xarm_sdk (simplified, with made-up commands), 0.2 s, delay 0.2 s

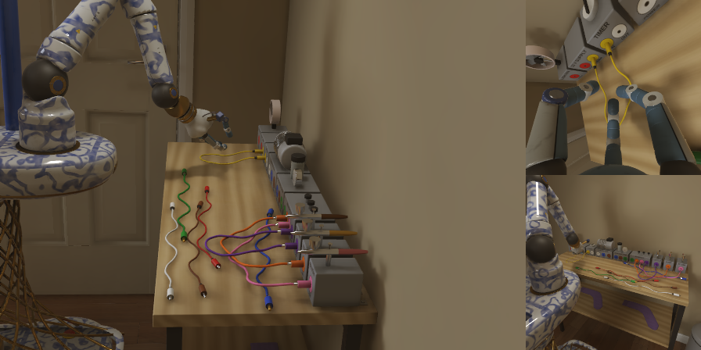R 535 206 85, 67 36 -65, -58 -30 -76, 24, tips 0 -32 147, 12 6 146, -12 7 147. Base. Camera 420 -1585 660, 13 93 -35, 99 -11 6
arm.set_servo_cartesian([535.4, 206.1, 84.9, -130.5, 0.5, -62.0])
arm.set_gripper_position(142)
arm.move_thumb(0.0, -31.7, 146.5)
arm.move_index(12.2, 6.5, 146.5)
arm.move_middle(-12.2, 7.0, 146.6)
base.move(0.0, 0.0, 0.0)

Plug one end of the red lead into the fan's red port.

arm.set_servo_cartesian([520.2, 137.6, 85.5, -130.6, 0.9, -44.0])
arm.move_thumb(0.0, -31.6, 146.0)
arm.move_index(12.7, 6.8, 146.3)
arm.move_middle(-12.2, 7.1, 146.5)
base.move(0.0, -0.1, 0.0)
